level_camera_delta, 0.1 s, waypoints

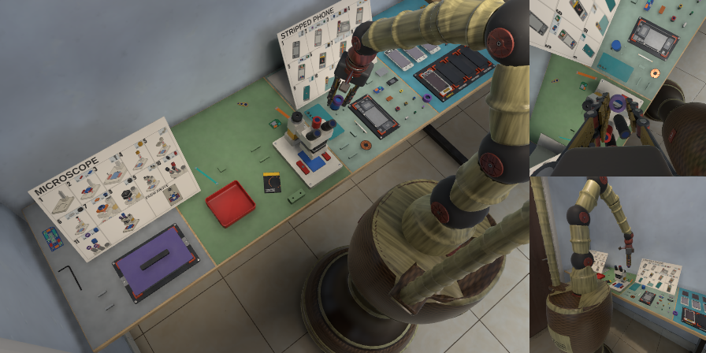R 260 1023 804, -7 99 11, 91 11 -40, 31. Base. Camera 2092, 3 89 46, 100 -3 0

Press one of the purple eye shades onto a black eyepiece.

R453474410505478501469 B500500500
